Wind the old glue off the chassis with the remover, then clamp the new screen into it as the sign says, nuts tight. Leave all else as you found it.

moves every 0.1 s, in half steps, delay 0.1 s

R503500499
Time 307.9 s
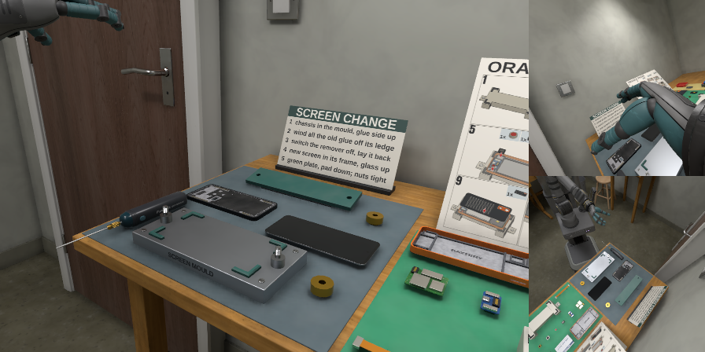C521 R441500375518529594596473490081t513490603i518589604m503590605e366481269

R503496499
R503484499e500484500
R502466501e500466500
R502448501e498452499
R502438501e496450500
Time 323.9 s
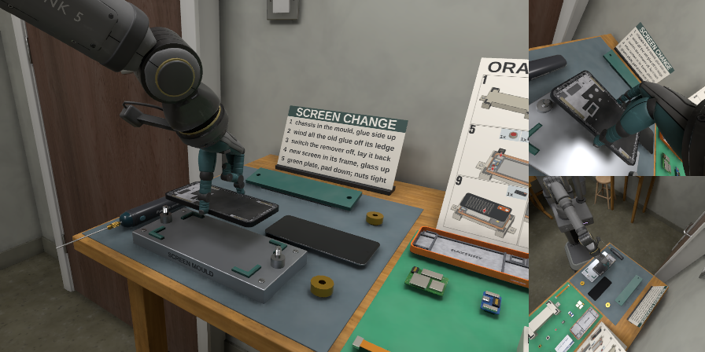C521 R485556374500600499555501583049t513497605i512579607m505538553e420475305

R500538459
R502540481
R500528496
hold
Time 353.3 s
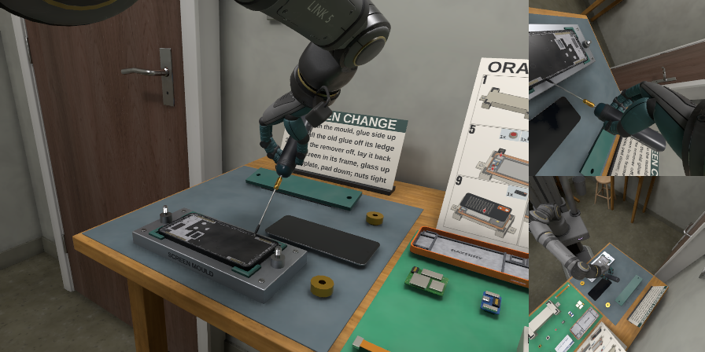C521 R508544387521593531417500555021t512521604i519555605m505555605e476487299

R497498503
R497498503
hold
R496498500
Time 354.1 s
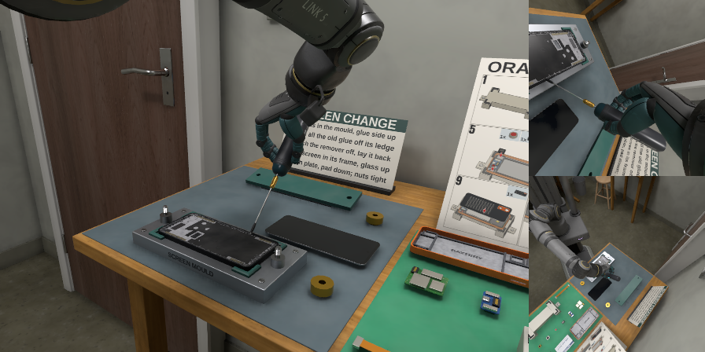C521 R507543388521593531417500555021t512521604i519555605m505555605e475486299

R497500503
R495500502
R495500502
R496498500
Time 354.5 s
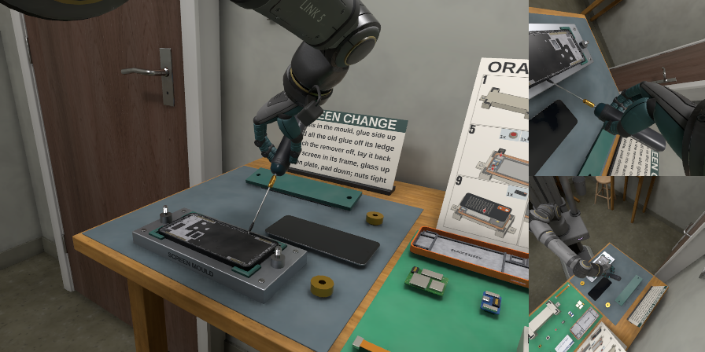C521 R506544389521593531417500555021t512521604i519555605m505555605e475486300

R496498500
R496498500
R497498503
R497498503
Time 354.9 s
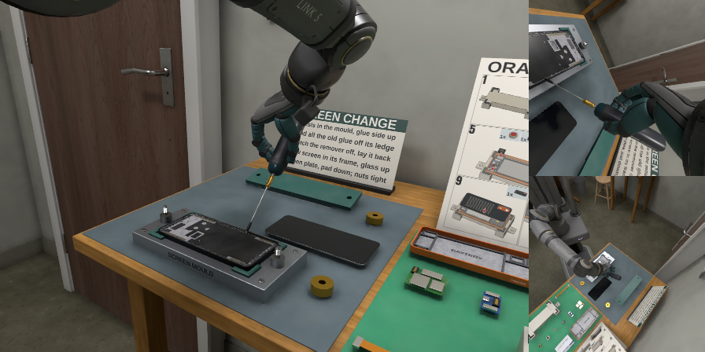C521 R505544389521593531417500555021t512521604i519555605m505555605e475486299

R497498503
R497498501
R497498503
R497498503
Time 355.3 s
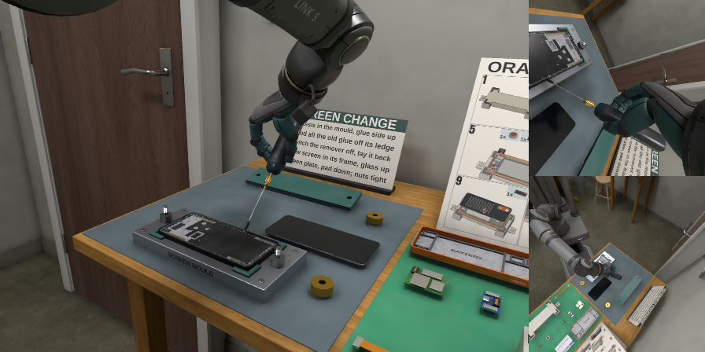C521 R505544390521593531417500555021t512521604i519555605m505555605e475486300

R495498502
R496498500
R496498500
R497498501t501517495i499493498
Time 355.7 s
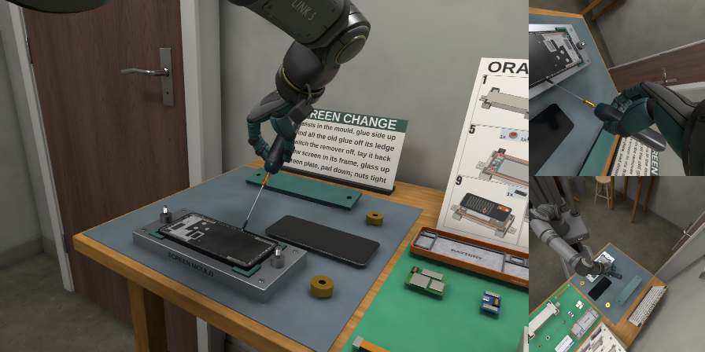C521 R504543390521593531417500555021t512521604i519555605m505555605e474486300

R497500503
R495500502
hold
R496498500
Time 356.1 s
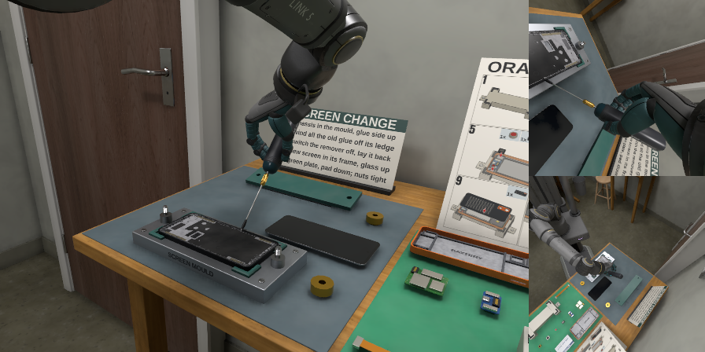C521 R503544391521593531417500555021t511522604i519555605m505555605e474485300

R497498501
R497498503
R497498503
R495498502
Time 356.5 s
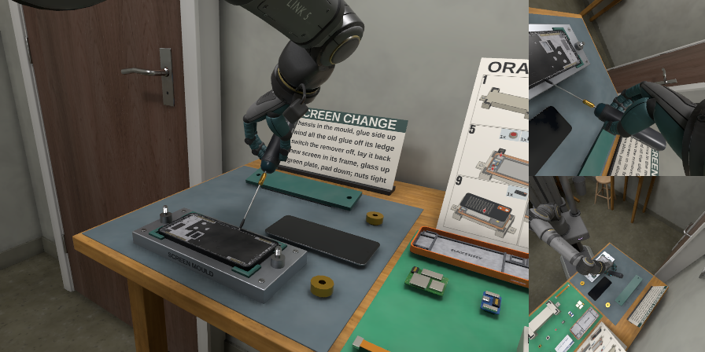C521 R503544391521593531417500555021t511522604i519555605m505555605e474485300

hold
hold
hold
hold
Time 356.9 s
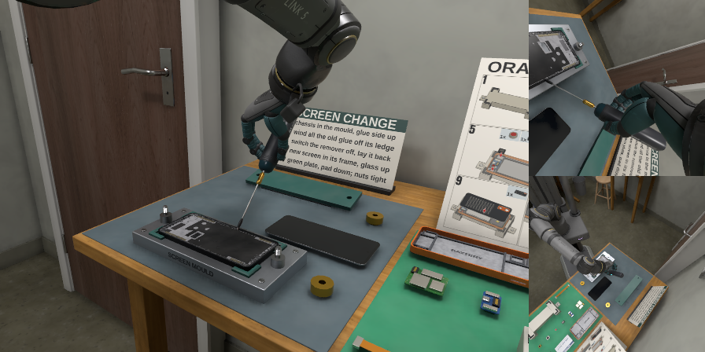C521 R502543392521593531417500555021t511522604i519555605m505555605e474485300

hold
hold
hold
R498500499
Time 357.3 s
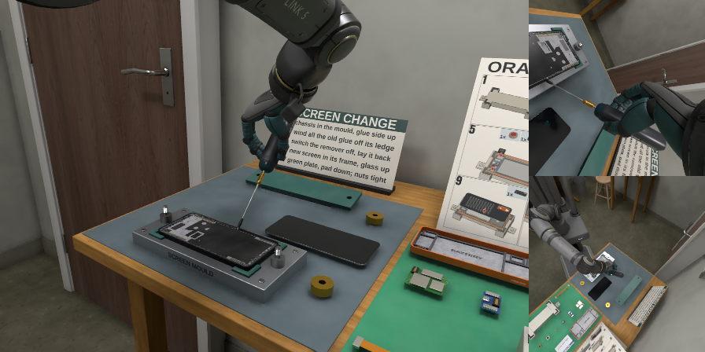C521 R502543392521593531417500555021t511522604i519555605m505555605e474485300

R497500501501498498500
R497498503
R497498503
R497498503
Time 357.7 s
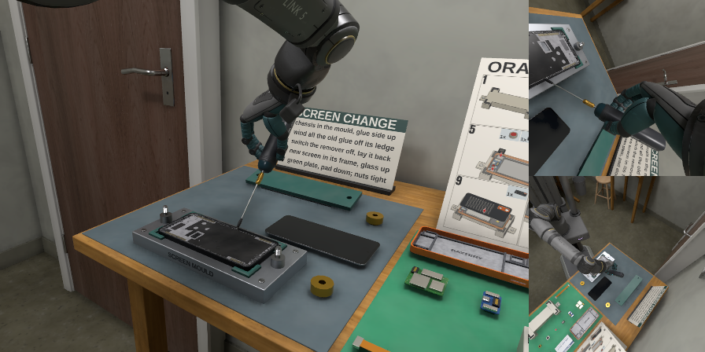C521 R501544392521593532416500555021t511522604i519555605m505555605e474485300

R496498500
R495498502
Rt503517495i500494499
R495498502
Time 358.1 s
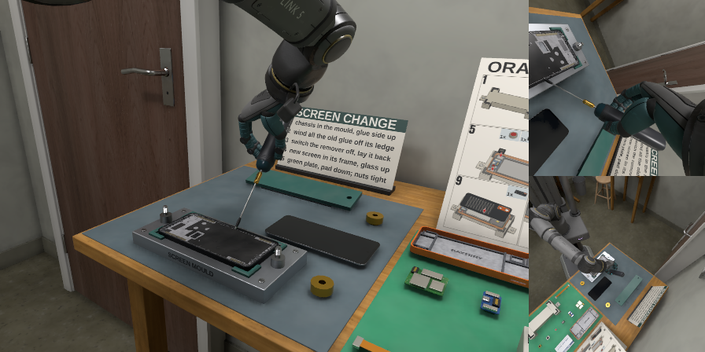C521 R501543392521593532416500555021t511522604i519555605m505555605e473485301

hold
R495498502
hold
R495500502
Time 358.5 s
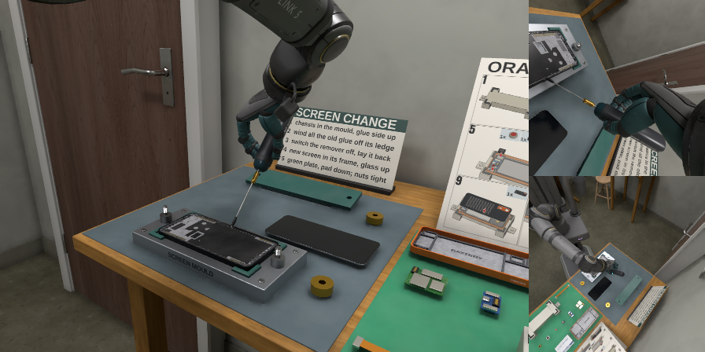C521 R500543393521593532416500555021t513522604i520555605m505555606e473484301

hold
R495498502
R497498503
R497498503
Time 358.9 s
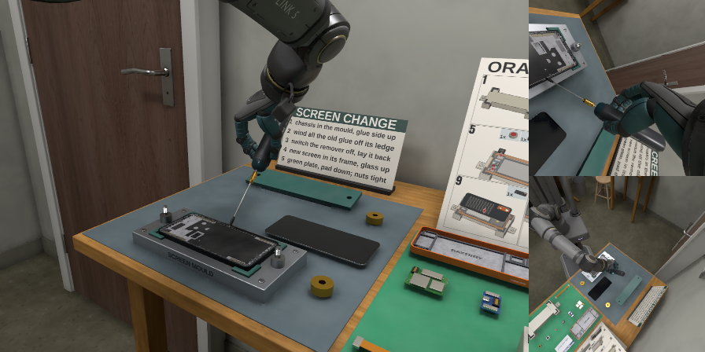C521 R499544393521593532416500555021t513522604i520555605m505555606e473484301

R497498503
R497498501
R496498500
R496498500
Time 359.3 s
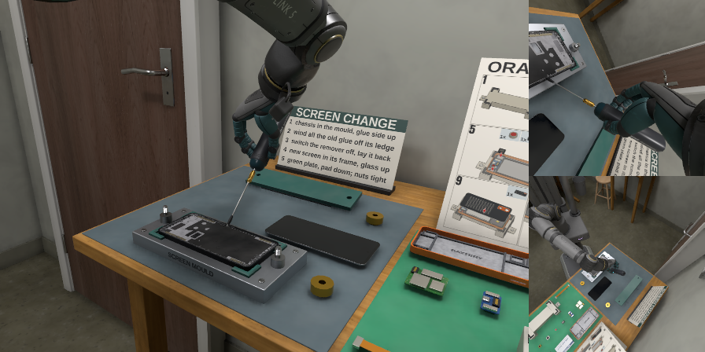C521 R498544394521593532416500555021t513522604i520555605m505555606e473484301

R497498503
R497498503
R497500503i498493498
R497500501
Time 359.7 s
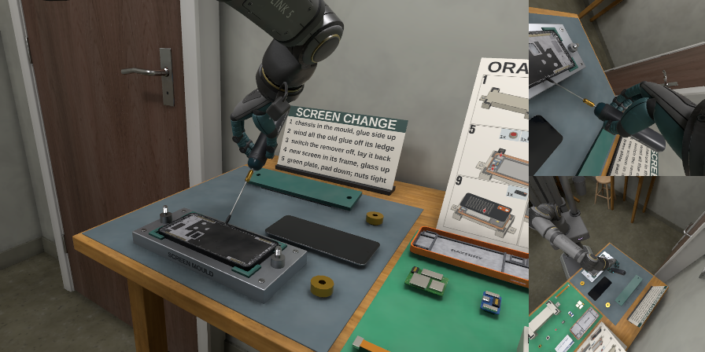C521 R498544395521593532416500555021t513522604i520555605m505555606e473484302

R496498500
R496498500
R495498502
hold
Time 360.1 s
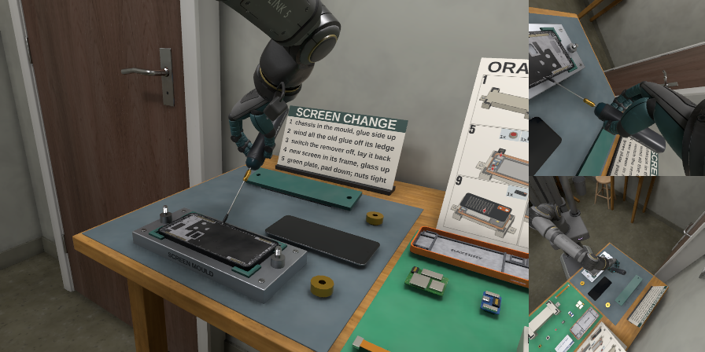C521 R497544395521593532416500555021t513522604i519555605m505555605e472484302

R497498503
R497498501
R496498500
R496498500
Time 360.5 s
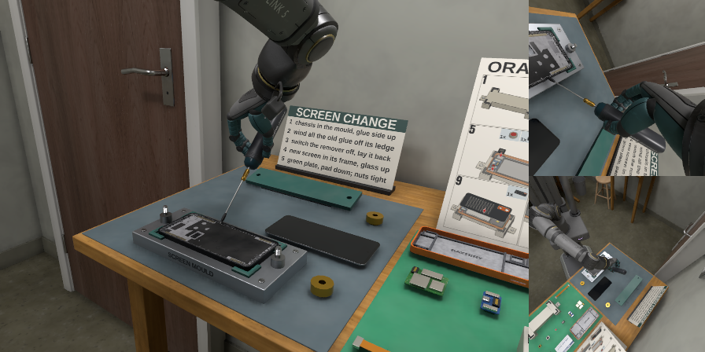C521 R496544395521593532416500555021t513522604i519555605m505555605e472484302

R495498502
Rt500517495
R497500503
R497500501
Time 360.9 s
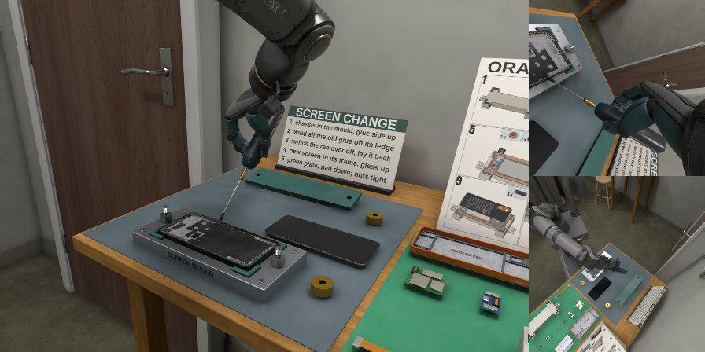C521 R495543396521593532416500555021t512522604i519555605m505555605e472483302

R497500503
R495498502
hold
R496498500
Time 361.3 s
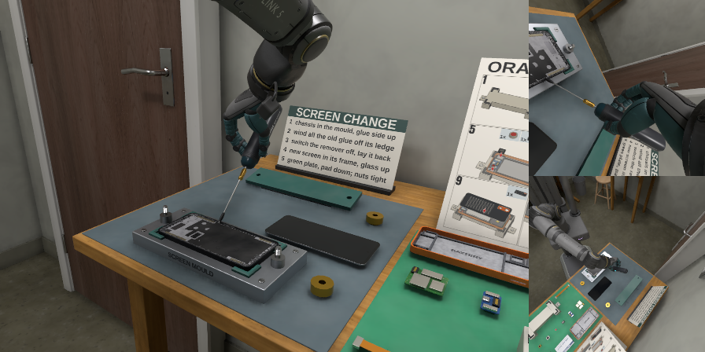C521 R495544396521593532416500555021t511522604i519555605m505555606e472483302

R497498501
R497498503
R497498503
R495498502
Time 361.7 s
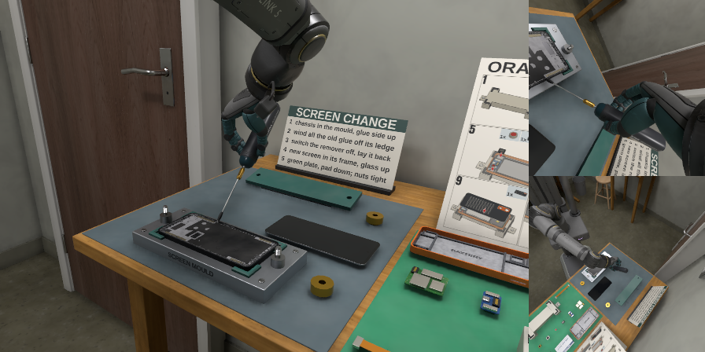C521 R494544397521593532416500555021t511522604i519555605m505556606e472483302

hold
R497498501
hold
hold
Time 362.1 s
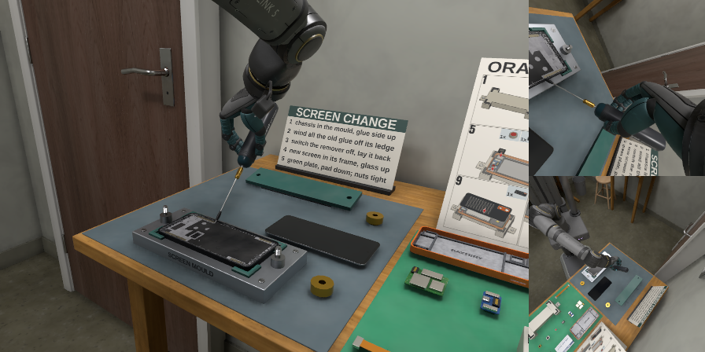C521 R493543397521593532416500555021t511522604i519555605m505556606e471483303

hold
hold
hold
hold
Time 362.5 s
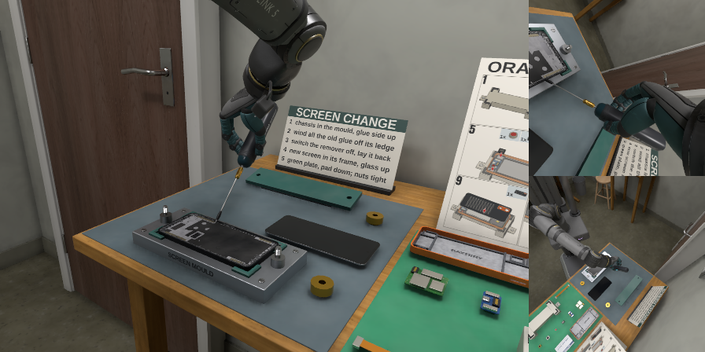C521 R493544397521593532416500555021t511522604i519555605m505556606e471483303

hold
R498498499503502499500
hold
R496498500
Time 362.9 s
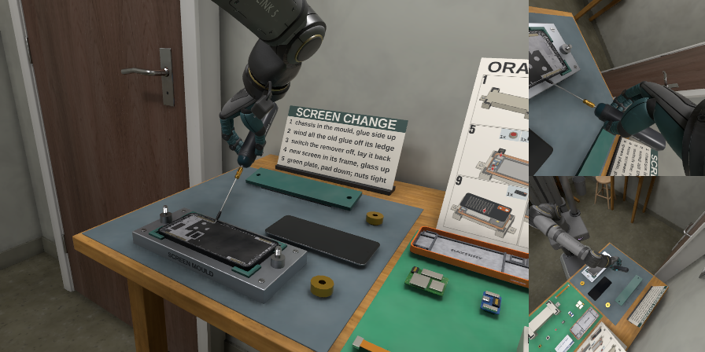C521 R493544398521592532417500555021t511522604i519555605m505556606e471483303

hold
R497500503
R497498503t503516495i500493498
R497498503
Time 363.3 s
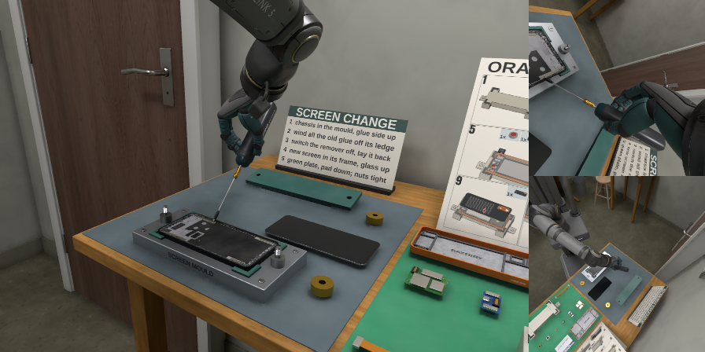C521 R492544398522592532417500555021t511522604i519555605m505556606e471483302

R496498500
R496498500
R496498500
R497498503
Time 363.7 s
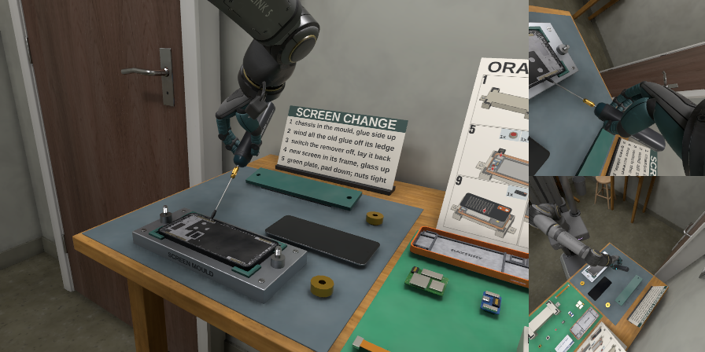C521 R492544398522592532417500555021t512522604i520555605m505555606e471482303

R497498503
R497500503
R497498501
R496498500
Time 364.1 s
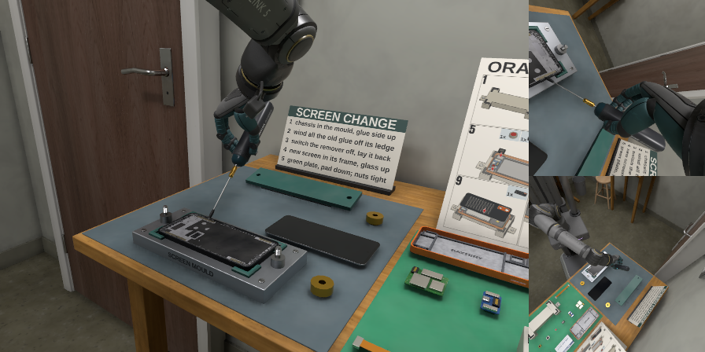C521 R491544399522592532417500555021t512522604i520555605m505555606e471482303

R497498501
R495498502
hold
R497498503
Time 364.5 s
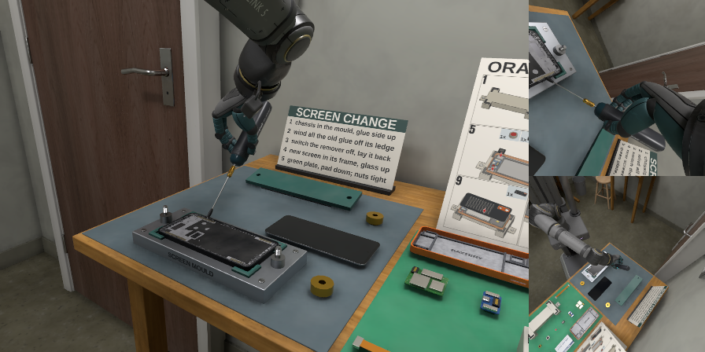C521 R490544399522592532417500555021t512522604i520555605m505555606e471482303

R497498501
R497500501
R496500500
R495498502
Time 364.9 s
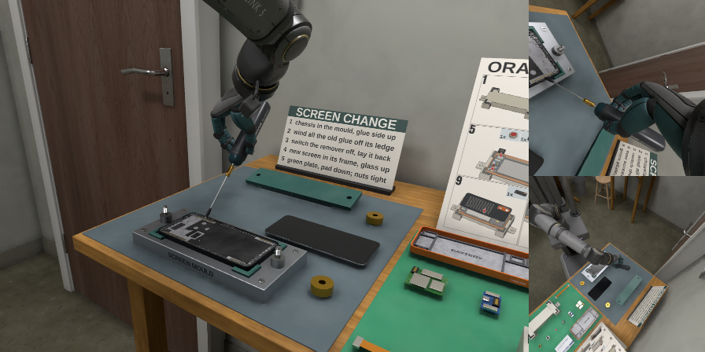C521 R490544400522592532417500555021t512522604i520555605m505555606e470482303

R495498502
R495498502
hold
R497498501
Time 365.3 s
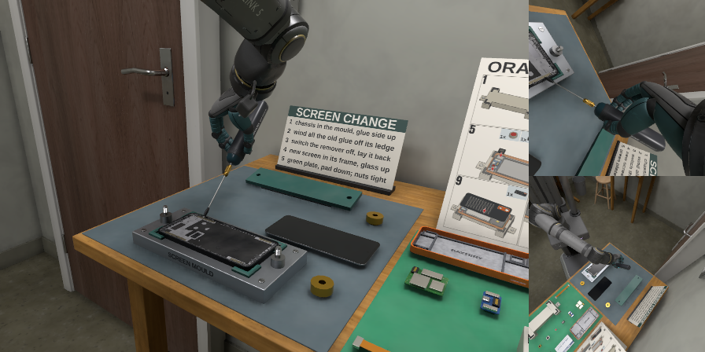C521 R489544400522592532417500555021t512522604i520555605m505555606e470482304

R497498501
R495498502
hold
R495498502
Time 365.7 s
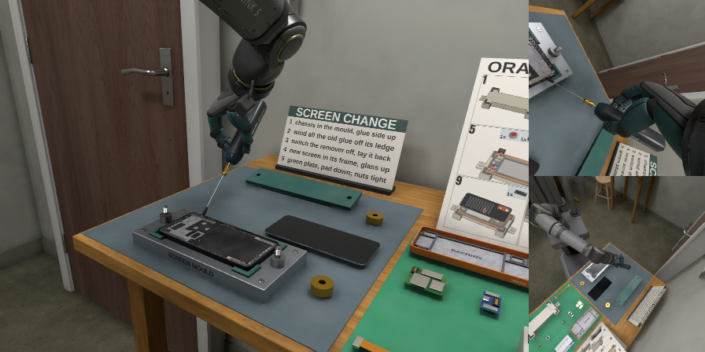C521 R488544401522592532417500555021t512522604i520555605m505555606e470482304

hold
R497500503
R497500501
R497500503t500516495
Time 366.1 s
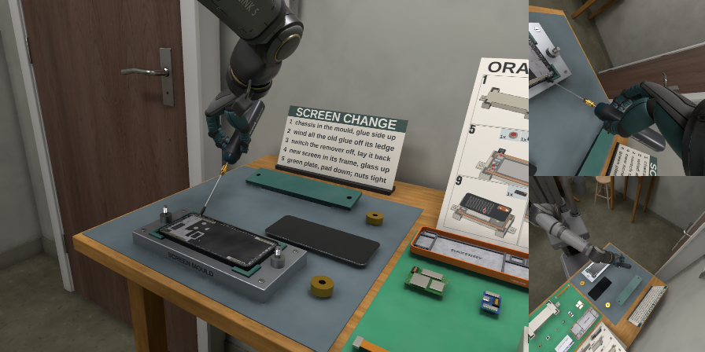C521 R487544401522592532417500555021t512522604i520555605m505555606e470482304

R496498500
R495498502
hold
R497498501
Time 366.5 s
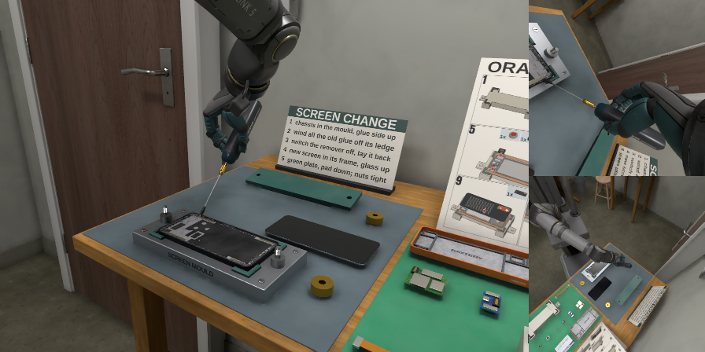C521 R486544402522592532417500555021t511522604i520555605m505556606e469482304

R497498501
R497498503
R497498503
R497498503
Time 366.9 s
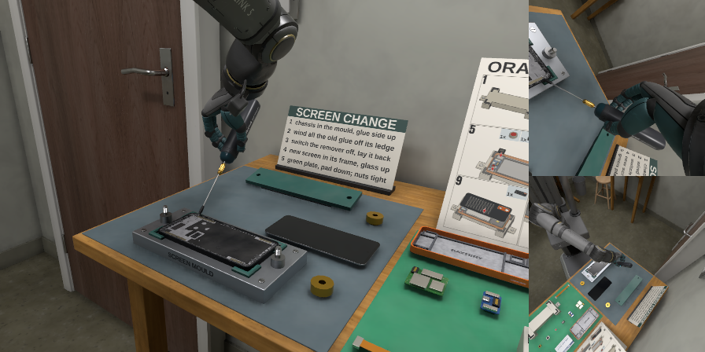C521 R486544402522592532417500555021t511522604i520555605m505556606e469482305

Rt503516495
R497498501
R498498499
hold
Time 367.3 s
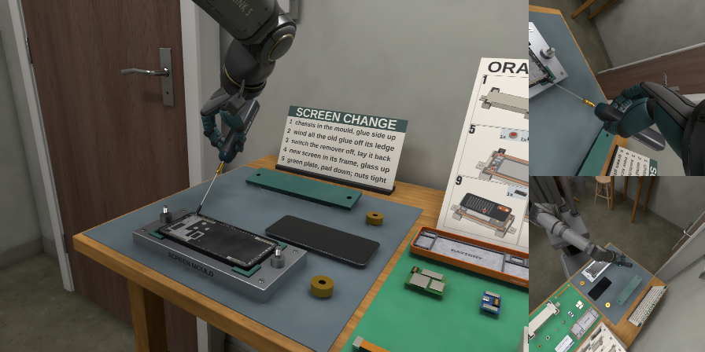C521 R485544403522592532417500555021t512522604i520555605m505555606e469482305

hold
hold
hold
hold
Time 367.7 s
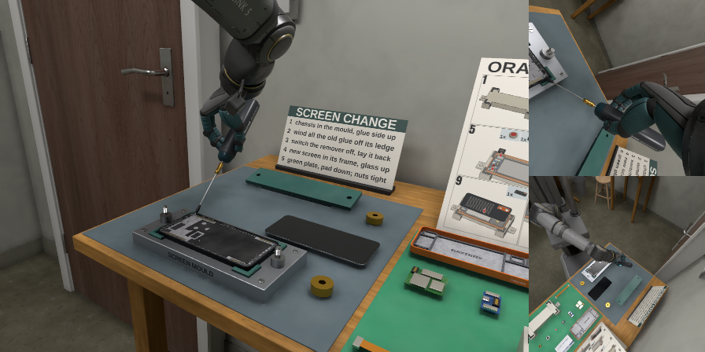C521 R485544403522592532417500555021t512522604i520555605m505555606e469481305

hold
hold
hold
hold
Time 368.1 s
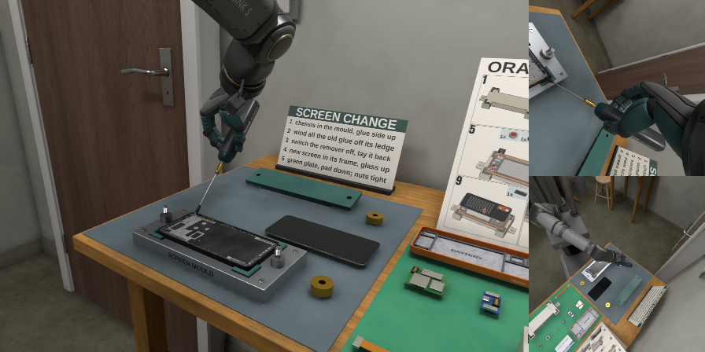C521 R485544403522592532417500555021t512522604i520555605m505555606e469482305

R500498500
hold
R497498501
R496498500
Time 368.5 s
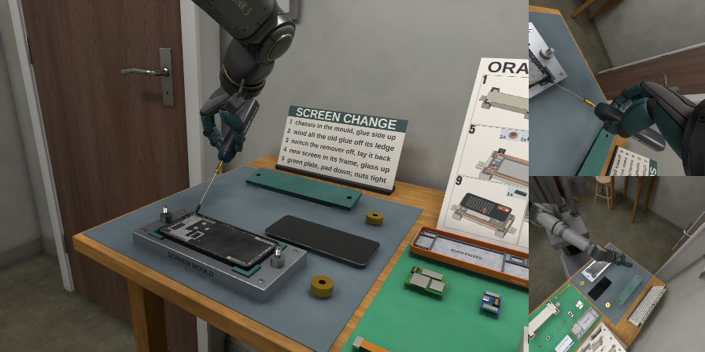C521 R485544403522592532417500555021t512522604i520555605m505555606e469482305

R494498499
hold
R496498498
hold
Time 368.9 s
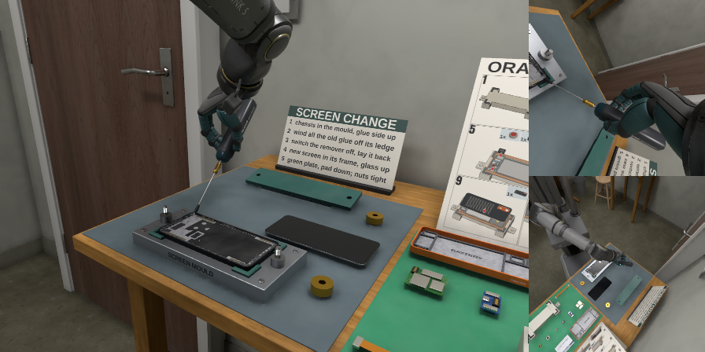C521 R484543403522592532417500555021t512522604i520555605m505556606e469481305

hold
hold
hold
R501498498
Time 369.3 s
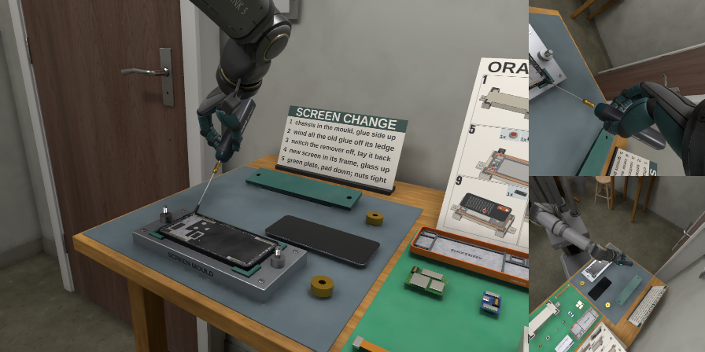C521 R484543403522592532417500555021t512522604i520555605m505556606e469481305

R499494493
R494486489
R494480489
R496474494502500501500
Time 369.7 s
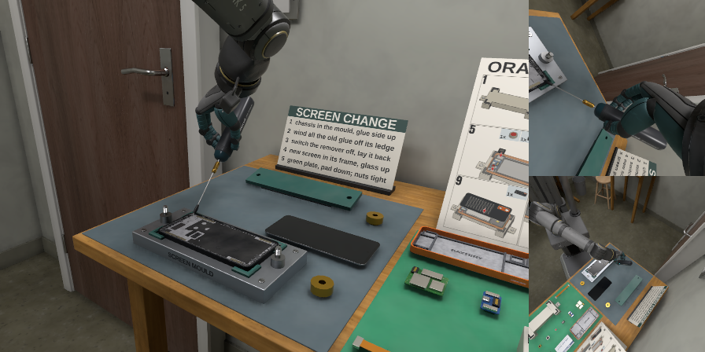C521 R483542402522592532417500555021t512522604i520555605m505555606e468480304

R498472499
R494468504
R486474507
R482480512
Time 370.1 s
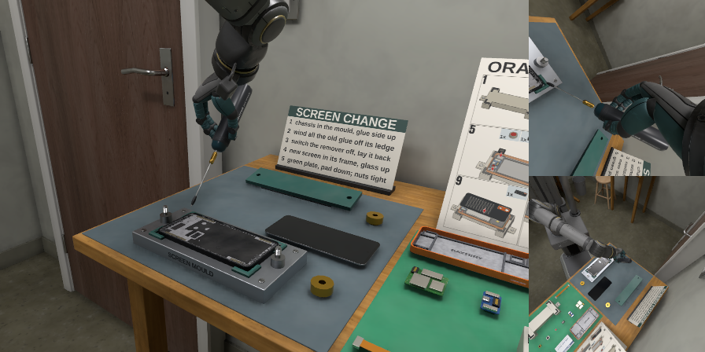C521 R482538402521592533417500555021t512522604i520555605m505555605e467478303

R485490509
hold
hold
hold
